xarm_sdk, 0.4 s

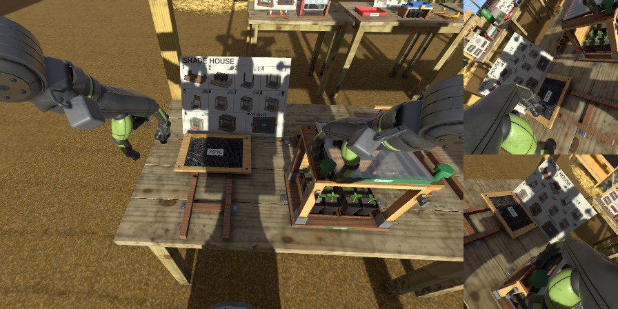R 382 -183 273, -2 -1 -100, 92 39 -2, 42, tips 15 18 124, 24 75 126, 6 75 125, -10 40 66, -21 39 60. L 383 176 318, 2 3 -100, -81 58 0, 44, tips 16 -17 124, 24 -76 125, 6 -76 125, -10 -40 66, -21 -39 60. Base. Head 2 48. Camera 100 2 608, 67 3 -74, 4 -100 0
right.set_servo_cartesian([381.9, -182.7, 273.4, -178.8, 0.0, 112.9])
right.set_gripper_position(371)
right.move_thumb(15.0, 18.0, 124.4)
right.move_index(24.2, 74.9, 125.6)
right.move_middle(6.3, 74.9, 125.3)
right.move_ring(-9.7, 40.1, 65.6)
right.move_little(-21.3, 39.3, 59.7)
left.set_servo_cartesian([382.9, 175.6, 318.1, 179.7, 2.1, -125.6])
left.set_gripper_position(390)
left.move_thumb(15.6, -16.8, 123.9)
left.move_index(23.5, -75.7, 125.1)
left.move_middle(5.9, -76.0, 124.9)
left.move_ring(-10.2, -40.5, 65.6)
left.move_little(-21.3, -38.5, 59.6)
base.move(0.0, 0.0, 0.0)
head.move(2.4, 47.7)

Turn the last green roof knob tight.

right.set_servo_cartesian([383.1, -181.2, 272.6, -179.2, -1.0, 151.7])
right.set_gripper_position(373)
right.move_thumb(14.9, 18.1, 124.4)
right.move_middle(6.3, 74.2, 125.3)
right.move_ring(-9.8, 40.3, 65.2)
right.move_little(-21.3, 39.5, 59.7)
left.set_servo_cartesian([383.6, 176.2, 317.7, 179.7, 2.1, -125.6])
left.move_thumb(15.5, -17.0, 123.9)
left.move_index(23.6, -75.8, 124.9)
left.move_middle(5.9, -76.1, 124.9)
left.move_ring(-10.3, -40.3, 65.2)
left.move_little(-20.9, -38.6, 59.6)
